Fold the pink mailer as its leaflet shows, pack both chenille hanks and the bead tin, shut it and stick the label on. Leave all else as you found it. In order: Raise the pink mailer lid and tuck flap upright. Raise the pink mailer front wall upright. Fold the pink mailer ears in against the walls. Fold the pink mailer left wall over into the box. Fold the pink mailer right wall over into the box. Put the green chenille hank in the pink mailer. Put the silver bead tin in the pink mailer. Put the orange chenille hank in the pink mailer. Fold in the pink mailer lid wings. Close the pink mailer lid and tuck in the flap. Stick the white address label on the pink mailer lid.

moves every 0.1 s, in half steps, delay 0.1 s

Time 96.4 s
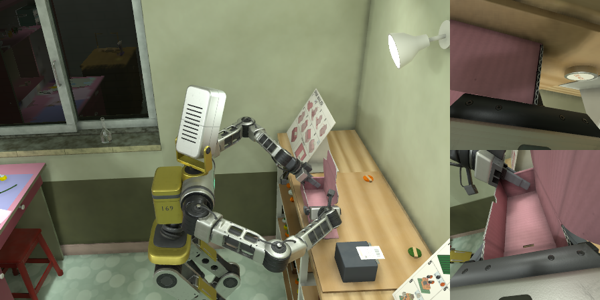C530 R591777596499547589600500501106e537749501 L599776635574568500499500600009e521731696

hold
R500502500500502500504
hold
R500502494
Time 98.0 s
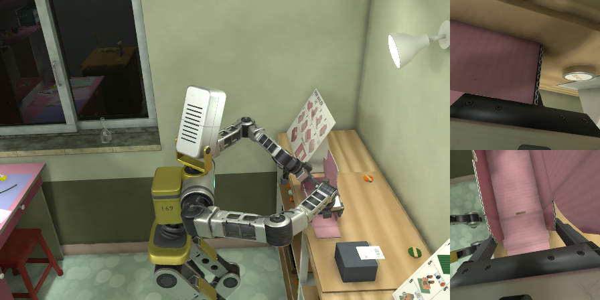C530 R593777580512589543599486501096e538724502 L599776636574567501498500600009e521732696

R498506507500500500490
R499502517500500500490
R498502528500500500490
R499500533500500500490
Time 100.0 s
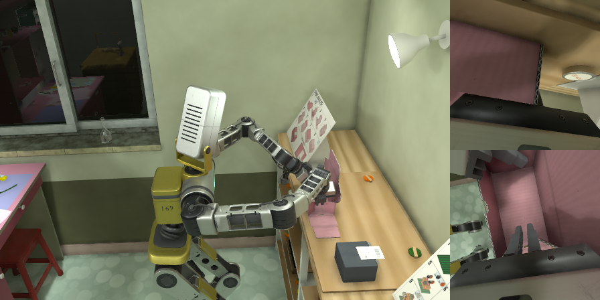C530 R592774601512590542599486501012e543722519 L599776636574567501499500600009e520732696

R500442476
R501444456499498498500
R502462442493490492500
R503484434486482483500
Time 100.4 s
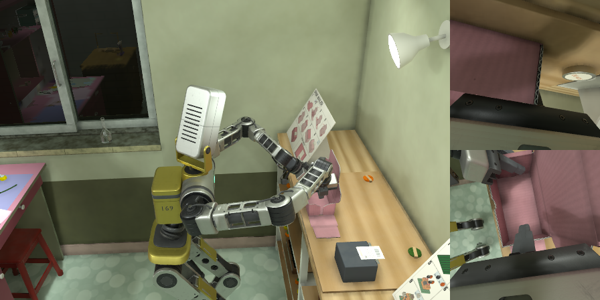C530 R592762595513590541599485502000e541716516 L599776636574567501499500600009e521732696

R504496438479474476500
R506496449474468470500
R507498454472464468500
R507500454472464468500
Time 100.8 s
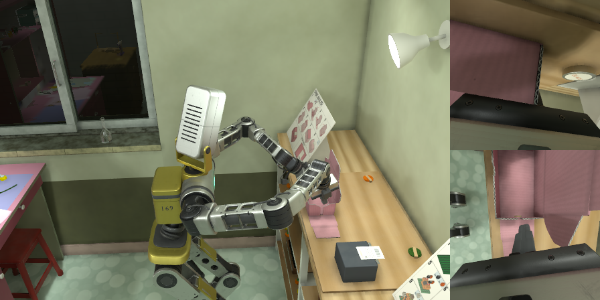C530 R593761582523593530591469526000e538712509 L599776636574567501499500600009e520732696

R509502452471464467500
R509500455471464467500
R510502457472464468500e479486470
R513504457472464468500
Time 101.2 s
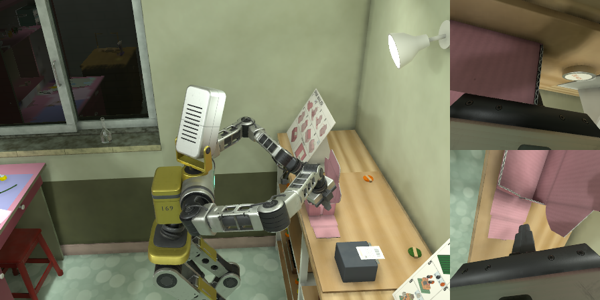C530 R595761572539590519570457557000e534710502 L599776636574567501499500600009e521732696

R513504457474464467500
R511504458474464467500
R511506458472466468500
R513506460471466467500
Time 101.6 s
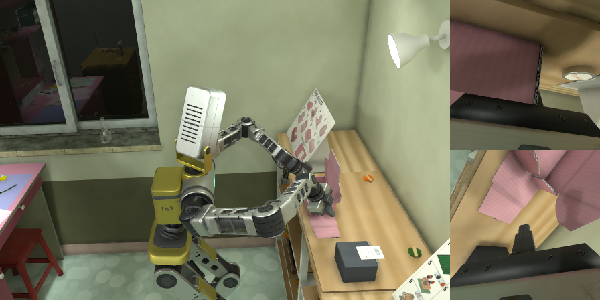C530 R597762563556582515541458581000e530709495 L599776636574567501499500600009e520732696

R513504460471464467500
R513506460472466468500
R511516458478470474500
R507526459483476480500
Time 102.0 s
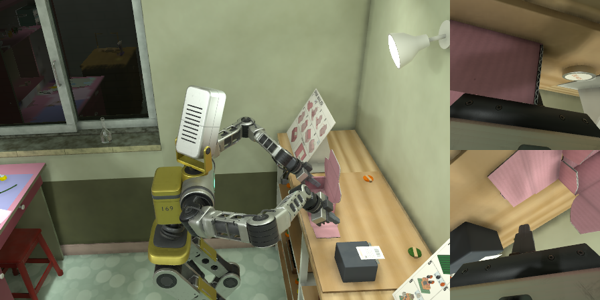C530 R600763555571569515509470595000e525711487 L599776636574567501499500600009e520732696

R503520473489488488500
hold
R501502502500500500500
hold
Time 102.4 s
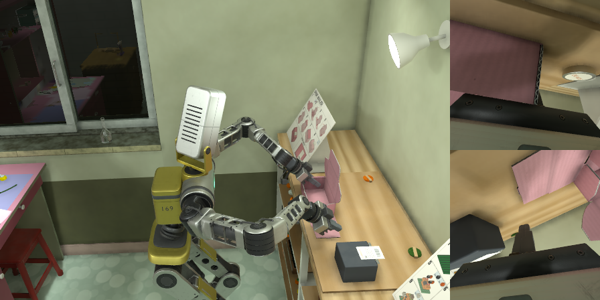C530 R601766550574565517499476597000e521714482 L599776636574567501499500600009e520732696

hold
R500514500 L501498502496500498500e495492504
R501526502 L501496502493500498500e494498505
R501530502 L501494502490498498500e492498507
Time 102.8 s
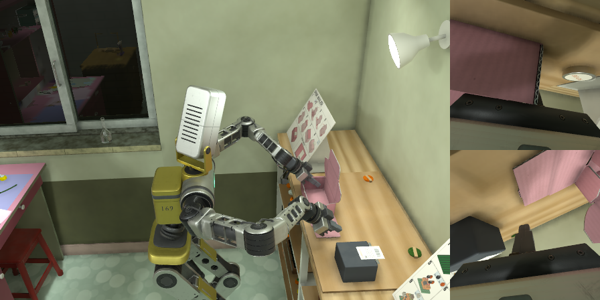C530 R601768550574565517499476597000e522715482 L599776636574567500499502600009e520731697

R501524502 L500494503489500499500
R500518503 L500492503490500501500
R500516506 L500494503492500499500
R499510514e509498511
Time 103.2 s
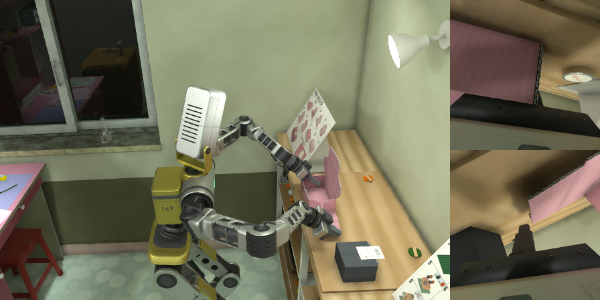C530 R601773551574565517499476597000e523717482 L599775636574567495499509600009e518731698

R499502520e511494512
R500486518504500499500e505490509
R502472511508500501500e496490498
R499466511511500501500e493492495
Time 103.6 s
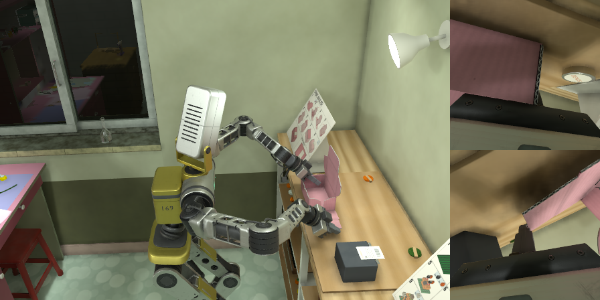C530 R601772554574565518499474597000e525716484 L599775637575566494498510599009e518731699

R499468517513500499500e495494497 L500500497503500500500
R499468533518500500500e501494504 L499504496508500501500
R500464545524498500500 L500504494510500499500
R498470549524498500500 L500504494507502499500
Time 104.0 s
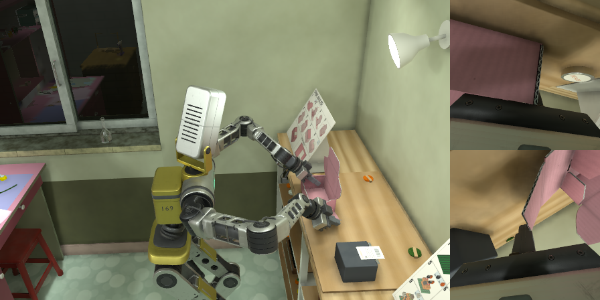C530 R601765559574562525499463593000e524715484 L599776637574567498498505600009e519731698

R498480547524500500500 L500504494506502500500
R501482550521500500500 L499502496506502500500
R501484552518500500530 L500502497
R499490551514500501500
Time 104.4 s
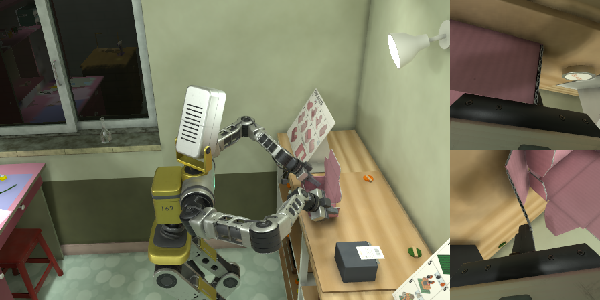C530 R601760569574557535499448585000e526716486 L599776636574567501498500600009e520730696

R499504544511500501540 L500502497
R499514533506498500536
R500522527502498499535 L500502497502500499500
R502520530
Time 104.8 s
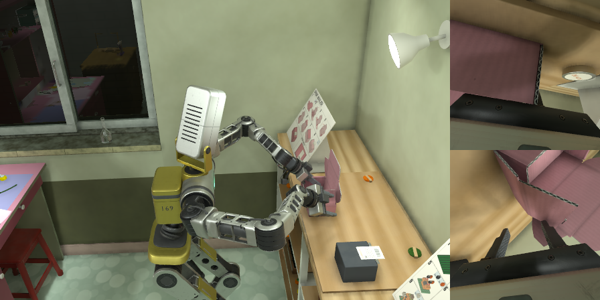C530 R600761578573555540499442582075e530718491 L599776636574567501499500600009e520730696

R500518537497500500487
R500512540490500501500e522486547
R499506544480500502478 L500502500499500498500
R500500543470500499500
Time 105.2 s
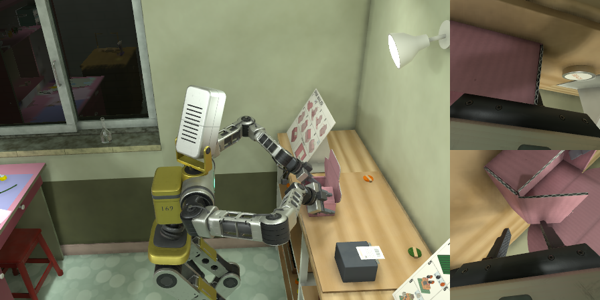C530 R600764584574556538499445583062e535719497 L599776636574567501499500600009e521730696

R498506537463500500504
R500514524457500500500
R499522514456500499500
R501526507460500500500
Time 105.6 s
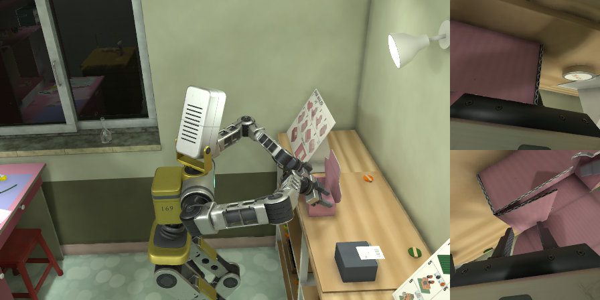C530 R600765592574564520499471596049e539712513 L599776636574567501498500600009e521730696

R500526503466500501497
R502532499470500499500
R500536497476500500500
R500528497486500502500
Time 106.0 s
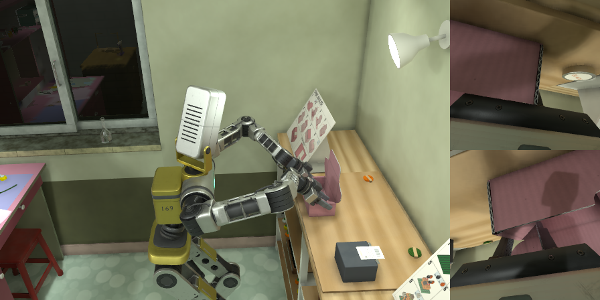C530 R600772593575567504499496600046e540710525 L599776636574568501498500600009e521730696

R500512497496500501480
R499504490
R498502491500498500490
R500500484500500500490
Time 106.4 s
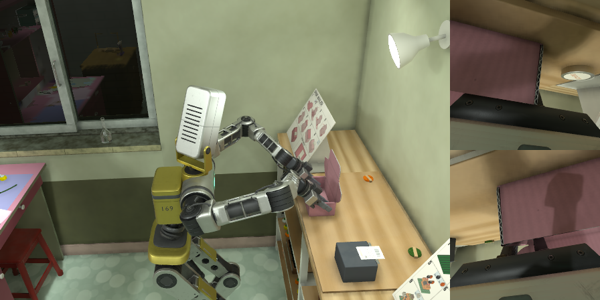C530 R600774591574567501499500600023e541711526 L599776637574568501498500600009e520730696

R500500484500500500490
R502500487498500501490
R502502490496502501490
R502502493496502501491
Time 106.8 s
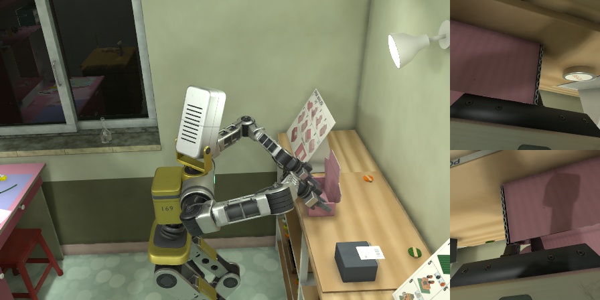C530 R600773589574567503498498600018e540711523 L599776636574568501499500600009e521730696

R503502495496502501492
R502502496496500501492
R502502496494500500493 L501500502
R503504500497500500495
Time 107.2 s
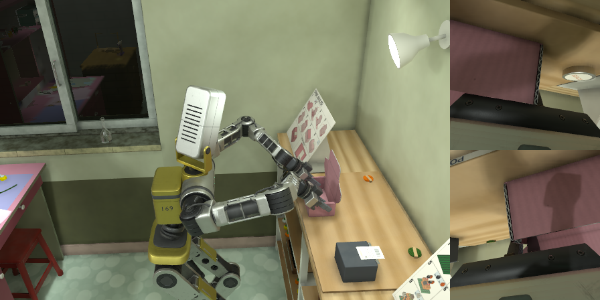C530 R600773589574567502498499600009e540710523 L599776636574568501499500600009e521730696

hold
R501504502498500501497
R502500499494500500500
R502498499492500499500
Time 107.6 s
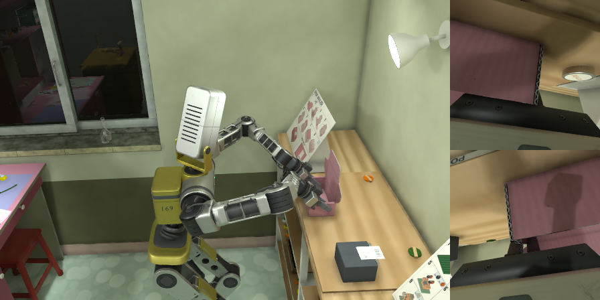C530 R600773589574567501498501600009e540710524 L599776636574568501499500600009e521730696

hold
R502502499496502501508
R502510499
R502520499
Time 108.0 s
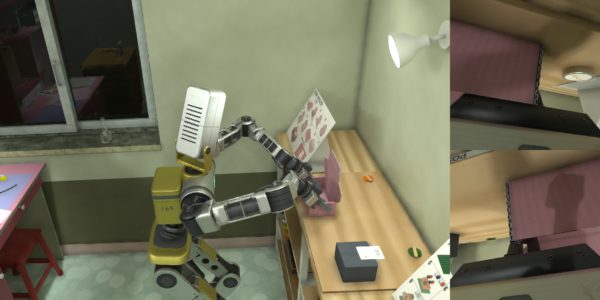C530 R600773589574567499498504600009e540710525 L599776636574568501498500600009e521730696

R502528499
R502538499498502501508
R502544499
R499542498
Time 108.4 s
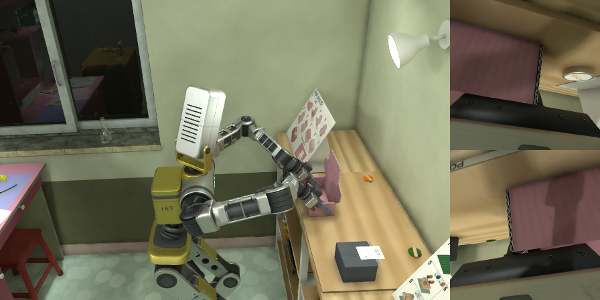C530 R600776589575566499498503600010e541711525 L599776636574568501498500600009e521730696

R502540499
hold
R502536499
hold
R502532499497500497490
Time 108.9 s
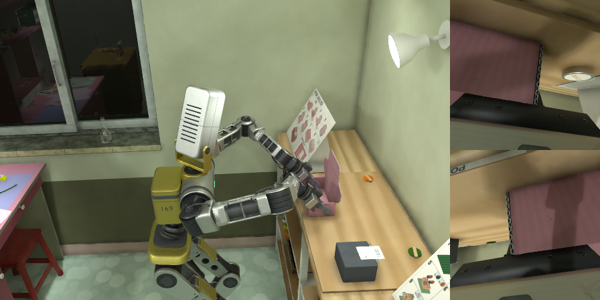C530 R600776589573568500498503600010e541712525 L599776636574568501498500600009e521730696

R502518499502502496500
R503502497505502496500 L506500498
R512494487 L512496487
R523492475 L523494475
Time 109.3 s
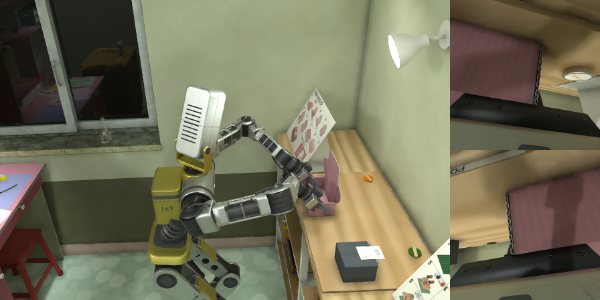C530 R600776589573568500499500600009e541712524 L599776636574568501499500600009e521731696

R537490460 L534494460
R543492449 L543496449
R548498442 L548500442
R546502444 L545504445
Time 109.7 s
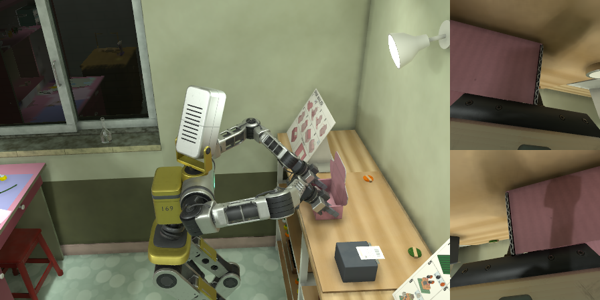C530 R607775580574567501499500600009e540712518 L606775628574567501499500600009e528730688

R538506456 L537506454
R528506468499500498517 L526508469500500500517
R514502482 L512504484
R505502493500500500500 L503502495
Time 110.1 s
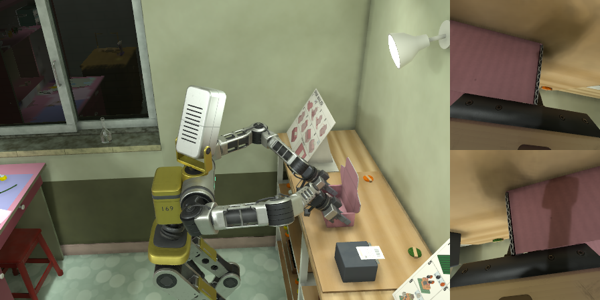C530 R615776571574567501498500600020e539714512 L614776618575567501498500600020e535731678

R502500499e498494501
hold
hold
hold
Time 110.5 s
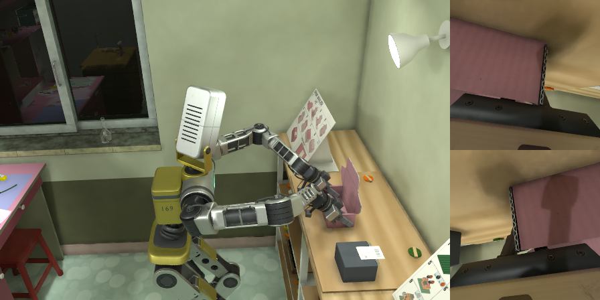C530 R616776570574567501498500600026e539713512 L614776617574567501498500600026e535731677

R500478500 L500478500
R499454498 L500452503500498500500
R494430481 L492428512500496500500
R489424460500500500505 L484424522498490501503
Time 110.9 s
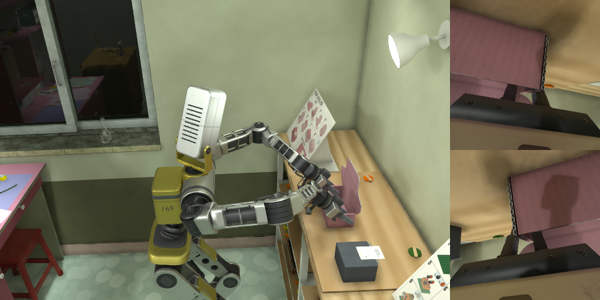C530 R616771570574567501498500600026e538711511 L615771617574567501498500600026e535729677

R489448427500500506500 L483438529495478504500
R498478398499502511509 L484460543495466507508
R517500368496506517500 L490474565498456510500
R535510355492512518504 L491478587501450510500
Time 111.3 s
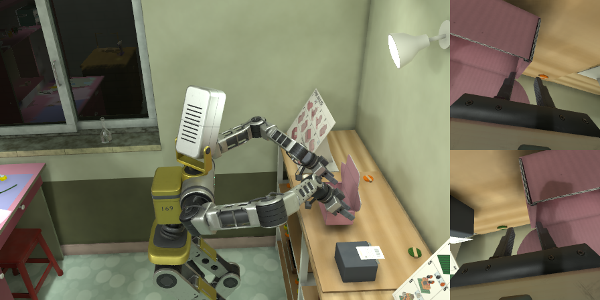C530 R613759561572569507494496600046e532706501 L610758618572569504489506599040e534722677

R500500500500500500500 L500500500500500500496
hold
hold
hold
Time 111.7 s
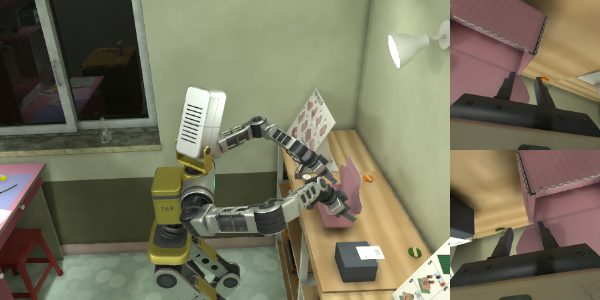C530 R613758560569571514489491599050e530708497 L609756616570571502487511599040e534722677

hold
R491490484 L492494518
R483476462 L482486534500498500500
R476458436e458486449 L479488543498488501500
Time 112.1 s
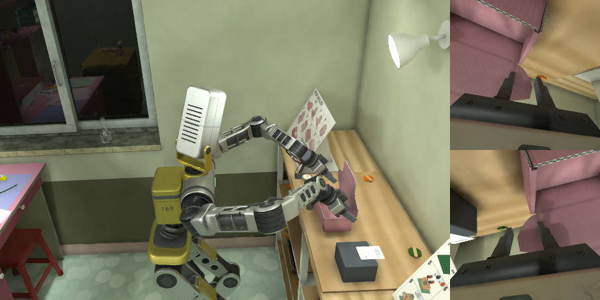C530 R613757558569571511491494599050e530707496 L608756618571571505485508599040e533721678

R480450422500500503503e451484447 L480500541497478505505
R515456426497502508500 L482510534497470508500
R556466446496502514507 L484512530497466508506
R585484473495504515500 L488514526497466508500
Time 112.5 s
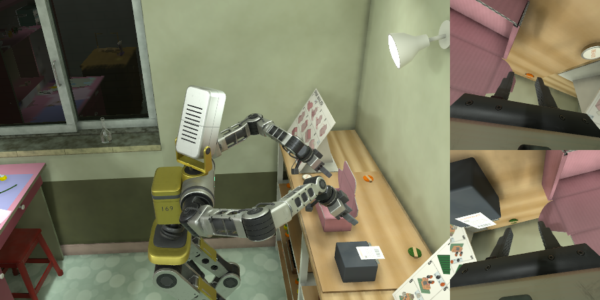C530 R611748543568573510492494599053e522704487 L604755626567573513471510595045e531721681

R593498491496504514500 L488512526497468508500
R564502503497502508500 L490508516497478505500
R525502502 L497504505
hold
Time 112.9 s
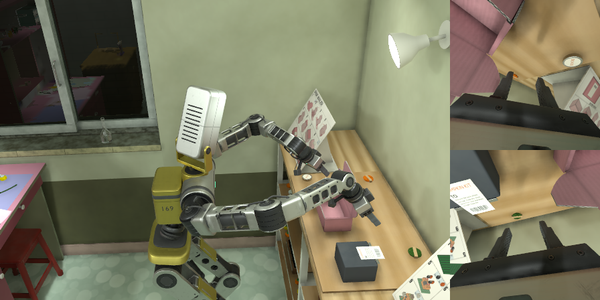C530 R628746539560580507494496600058e532707500 L601757631559577525450510586047e532720679

hold
hold
R497500500 L497500500
R494498500 L494500500 B502500500
